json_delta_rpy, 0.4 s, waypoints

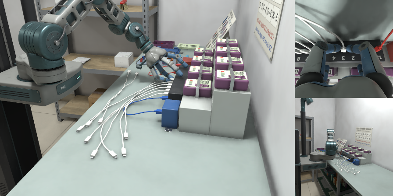R 542 286 854, 69 -3 -72, 54 68 49, 89, tips 0 -25 156, 23 0 157, 0 82 157, -87 0 158. Base. Camera 743 -795 1276, -26 86 -44, 96 28 -1

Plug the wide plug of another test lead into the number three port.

{"arm": {"position": {"x": -0.1, "y": -0.5, "z": -0.3}, "grip": 0.54, "thumb": {"thumb_x": 0.0, "thumb_y": 3.7, "thumb_z": 0.7}, "index": {"index_x": 6.0, "index_y": 0.0, "index_z": -0.8}, "middle": {"middle_x": 0.0, "middle_y": 0.4, "middle_z": -0.1}, "ring": {"ring_x": 0.2, "ring_y": 0.0, "ring_z": 0.4}}, "base": {"forward": -0.1, "left": 0.0, "turn_left": 0.0}}
